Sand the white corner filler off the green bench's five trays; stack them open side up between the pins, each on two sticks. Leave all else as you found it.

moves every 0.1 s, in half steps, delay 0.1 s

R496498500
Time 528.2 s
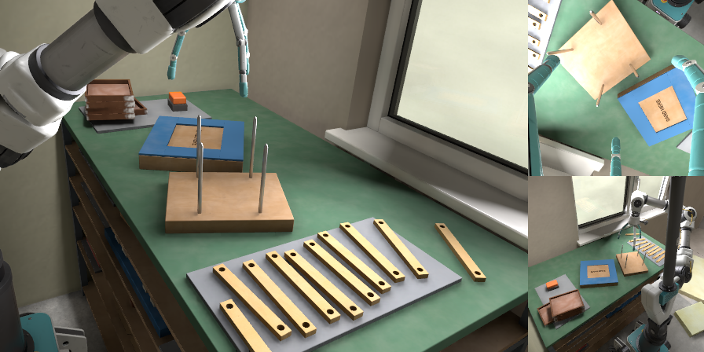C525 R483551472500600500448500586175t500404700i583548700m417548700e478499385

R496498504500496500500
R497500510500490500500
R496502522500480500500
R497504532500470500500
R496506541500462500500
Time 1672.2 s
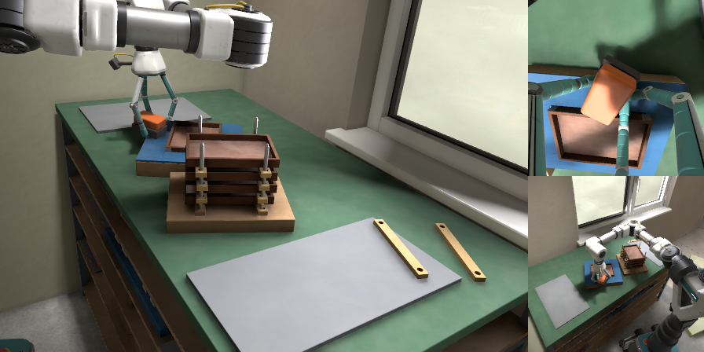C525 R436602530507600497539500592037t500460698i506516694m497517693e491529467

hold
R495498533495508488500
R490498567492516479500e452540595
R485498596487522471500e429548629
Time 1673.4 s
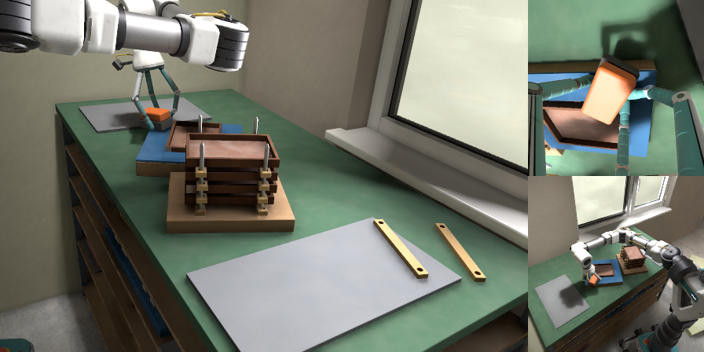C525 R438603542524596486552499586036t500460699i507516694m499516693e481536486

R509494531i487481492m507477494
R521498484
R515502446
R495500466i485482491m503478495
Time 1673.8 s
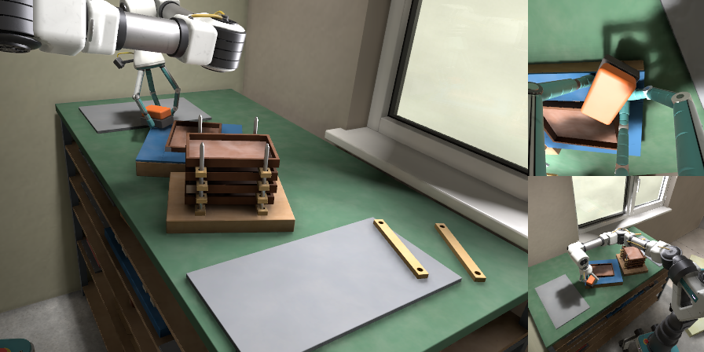C525 R438602546524596486552500585036t500460699i507516694m499516693e479537489

R481496510
R487492537
R505494532m506477494
R517500490
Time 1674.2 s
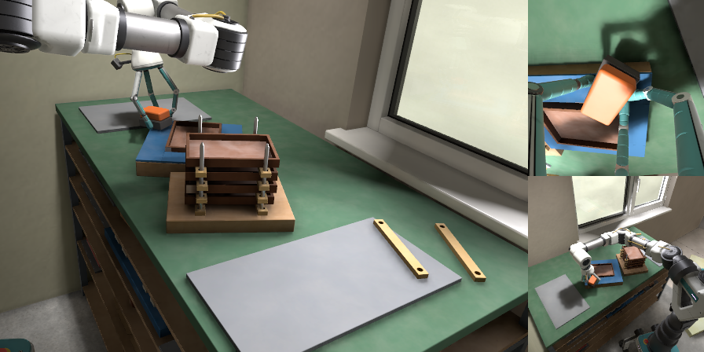C525 R437603545524596486552499585037t500460698i506516694m497517693e479537489

R515502461
R498500474
R482496504m503478496
R490492525
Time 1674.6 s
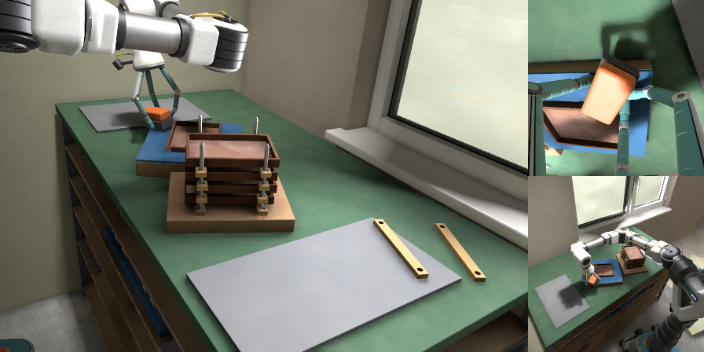C525 R438603544524596486552499586036t500460699i507516694m499516693e480536487

R506494524i487481492m506477494
R517498488
R515504461
R496500472
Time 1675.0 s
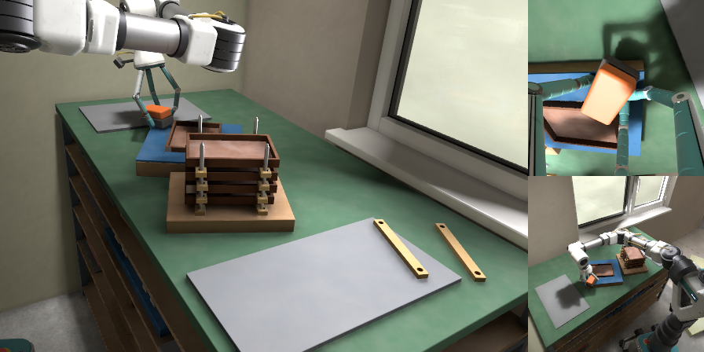C525 R438602547524596486552500586036t500460699i507516694m498516693e479537489

R480496504i485483492m503478496
R490492527
R506494524m506477494
R519498488
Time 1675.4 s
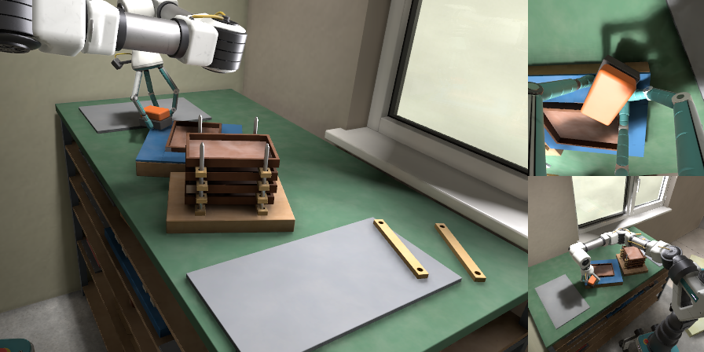C525 R437603546524596486552499585037t500460698i506517694m497517693e479537489

R514502459
R496500474
R480496504t499536491m503478496
R490492527
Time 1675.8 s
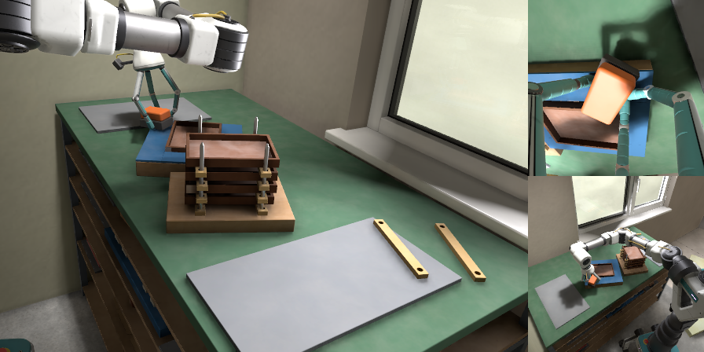C525 R438603543524596486552499586037t500460699i507516694m499516693e480537487

R506494524t499536491i487481492m507477494
R519498488
R514504457
R494502454
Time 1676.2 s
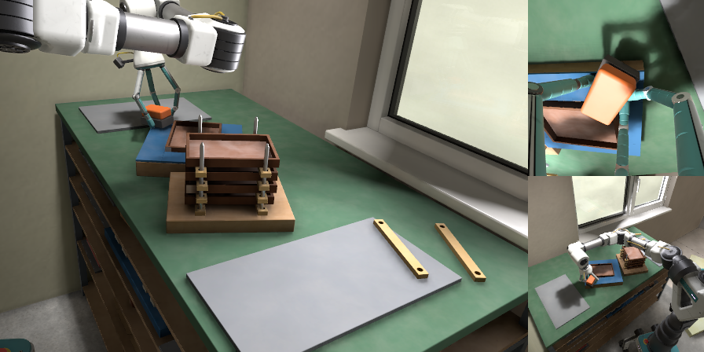C525 R438602547524596486552500586036t500460699i507516694m498516693e479537489

R476498462502498500500i485483492m503478496
R478492454505490512500
R488488435510482523500t499536491m506476494
R503486423513478529500
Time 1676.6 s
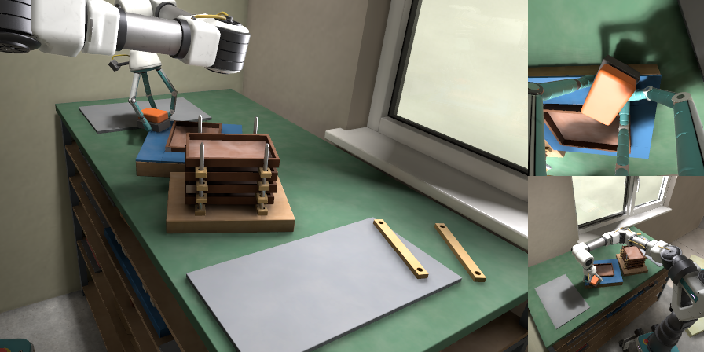C525 R436603540523596488550499586037t500460699i506517694m497517693e481537485

R508488431513478529500
R504492457508484521500
R500494480
hold
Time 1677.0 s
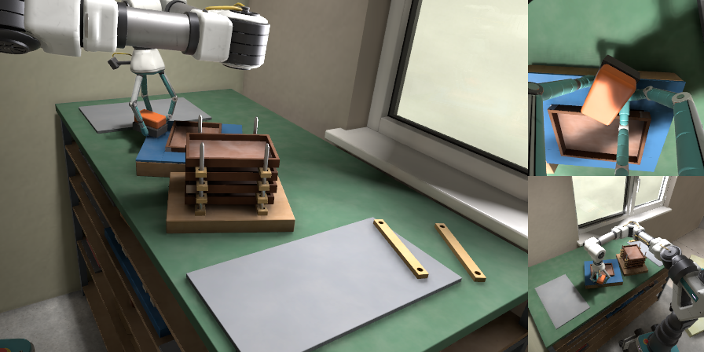C525 R436602530509600496540500592037t500460699i506517694m497517693e491530469

hold
hold
Rt499536491i488482493m507477494
R497498516497506494500
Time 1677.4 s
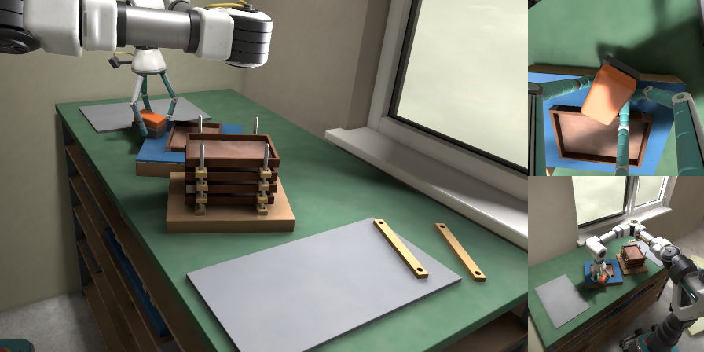C525 R436602529507600497539500592037t500460699i506517694m497517693e492529467

R492500549492514483500
R487502581488520473500
R483504600485524467500e418548636
R494502589487522471500e428522611
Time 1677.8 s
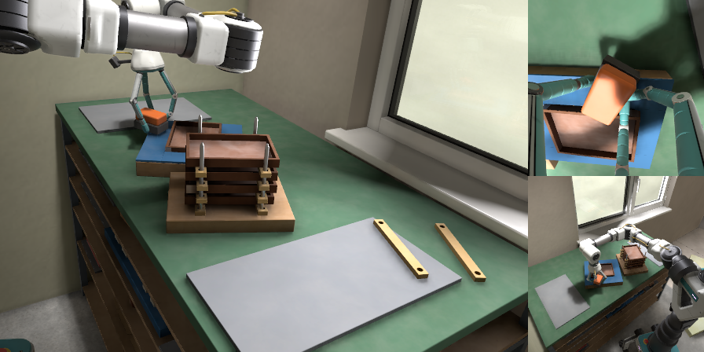C525 R436602538516598491545501589037t500460699i506517694m497517693e487533476

R512496561494514480500e458496564
R524496518t499536491m508476493
R526502472
R507502463
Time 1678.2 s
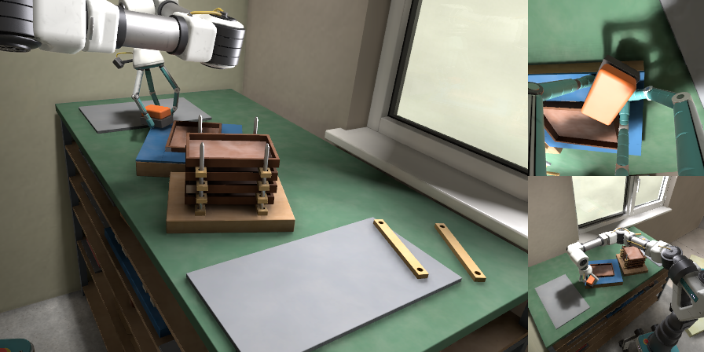C525 R438602547525596485552500585037t500460699i507516694m498517693e478535490

R485498489t499536491m505477495
R482494518
R497492530
R513496509t499536491m507476493
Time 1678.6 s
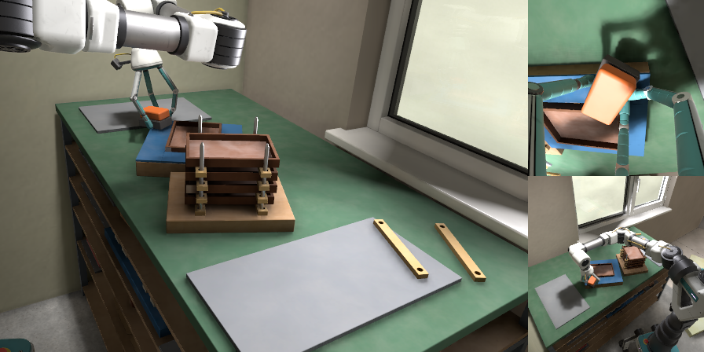C525 R437603546525596486552499585037t500460699i507516694m498517693e479535489

R521500470
R505502461
R485498487500500498500t499536491m502477496
R482494518t499536491m503477495
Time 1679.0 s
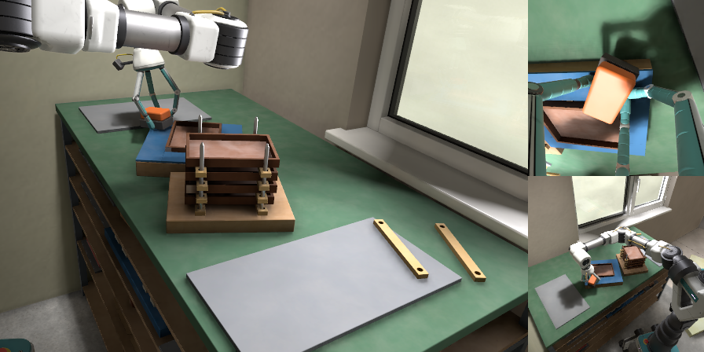C525 R439603544525596486552499585037t500460699i509516694m500517693e480535488

R495492531
R513496507t499536491m507476493
R519500468
R504502451
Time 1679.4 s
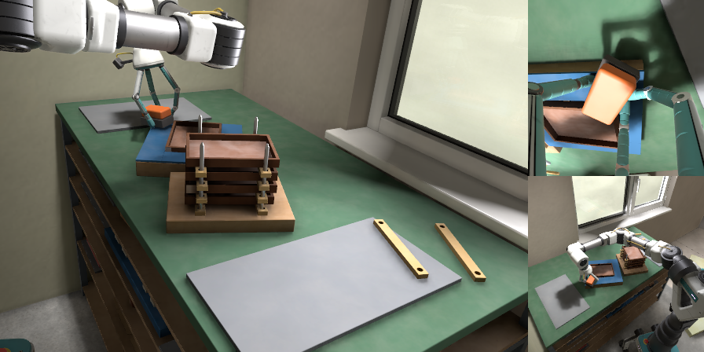C525 R438602547525596486552499585037t500460699i507516694m499517693e478535490

R480500458t499535491m502476496
R472496460503496506500
R479492446508486519500t499536491m505475494
R498488428511480529500
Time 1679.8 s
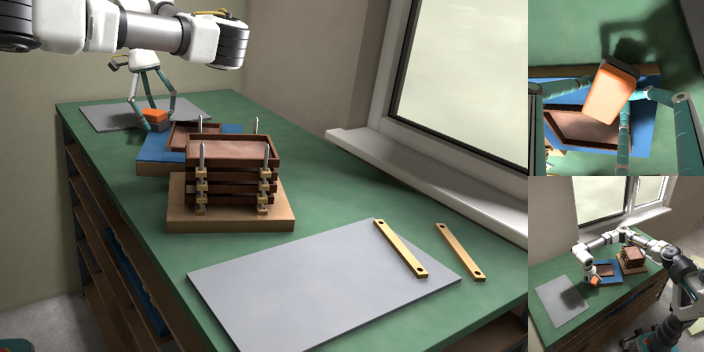C525 R436603540524596487551499586037t500460699i507516694m498517693e480535487

R509486425513476533500
R509488443510480527500
R503492470508488517500
hold
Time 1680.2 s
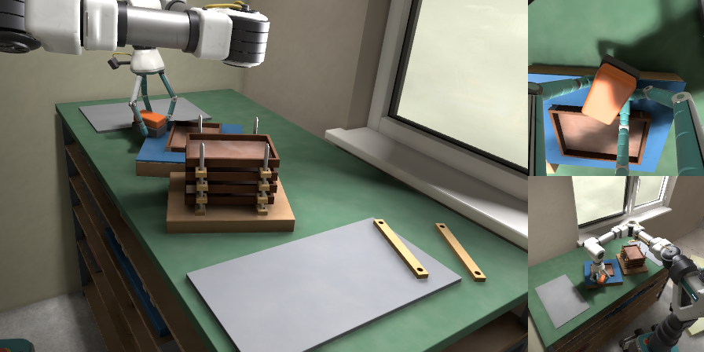C525 R436602530509599496540500592037t500460699i507516694m498517693e490529471

hold
hold
hold
R494500525495510488500
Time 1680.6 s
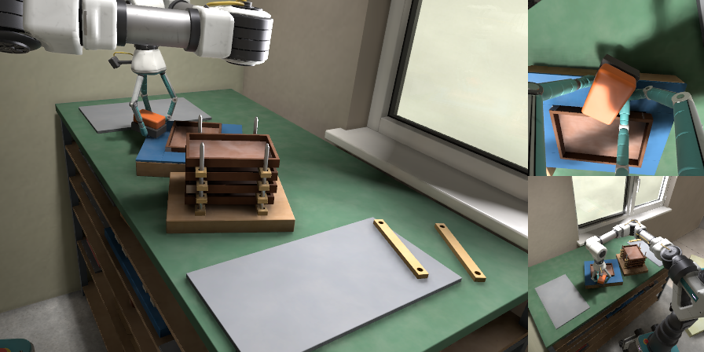C525 R436602530507600497539500592037t500460699i507516694m498517693e492528467

R493500551490518477500
R489502573485526467500
R489502577485528465500t499536491i488483493m507475493
R503498558490522475500
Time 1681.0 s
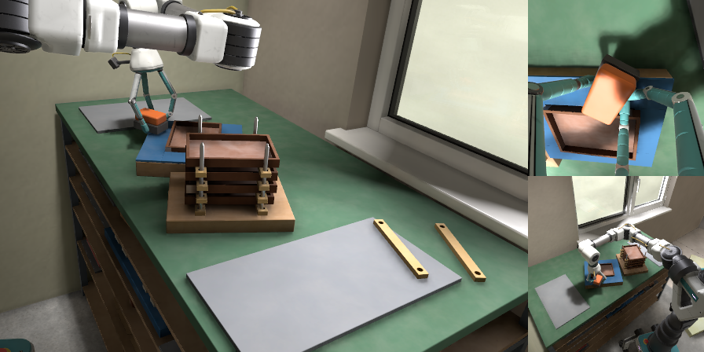C525 R436602537518598490548500588037t500460699i507516694m498517693e486533478

R519496532
R525500492499504494500
R519504464
R496500476
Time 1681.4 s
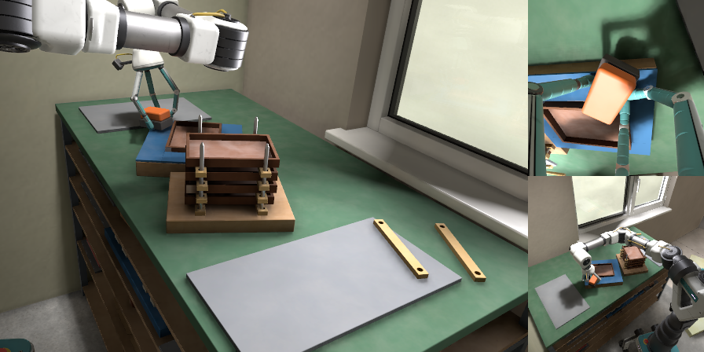C525 R439602542525596485554499584037t500460699i508516694m499517693e480536487

R480496504t499536491i486484492m504476494
R488492523
R504494522t499536491m507475493
R517498490
